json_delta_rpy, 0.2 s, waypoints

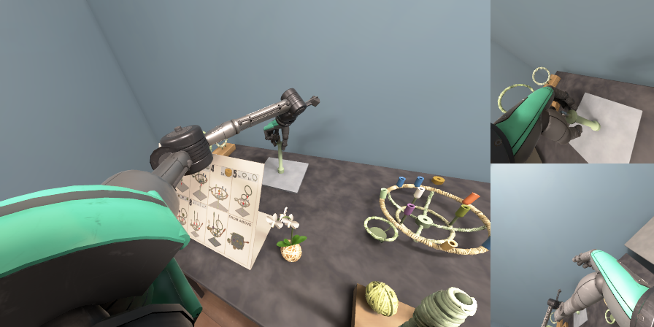R 471 -222 535, 12 99 4, 99 -12 -5, 96, tips 15 -12 123, 21 106 124, 4 106 125, -13 107 122, -28 104 102. L 633 471 156, 0 0 -100, -28 -96 0, 30, tips 15 -24 125, 24 -69 125, 6 -69 125, -10 -40 66, -21 -39 59. Base. Head 48 28. Camera 151 69 523, 48 66 -57, 73 -67 -15

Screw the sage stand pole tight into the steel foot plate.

{"right": {"position": {"x": 0.5, "y": -0.4, "z": -0.3}, "rotation": {"roll": 0.0, "pitch": 0.2, "yaw": -0.2}}, "left": {"position": {"x": 0.5, "y": -0.6, "z": -0.2}, "rotation": {"roll": -0.3, "pitch": 0.2, "yaw": -0.1}, "thumb": {"thumb_x": -0.1, "thumb_y": -0.1, "thumb_z": 0.0}, "index": {"index_x": 0.0, "index_y": -0.1, "index_z": 0.4}, "middle": {"middle_x": 0.0, "middle_y": -0.1, "middle_z": 0.0}, "ring": {"ring_x": -0.1, "ring_y": 0.8, "ring_z": -0.8}, "little": {"little_x": 0.3, "little_y": 0.0, "little_z": 0.0}}, "base": {"forward": 0.5, "left": 0.1, "turn_left": 0.0}, "head": {"pan": -0.1, "tilt": 0.0}}
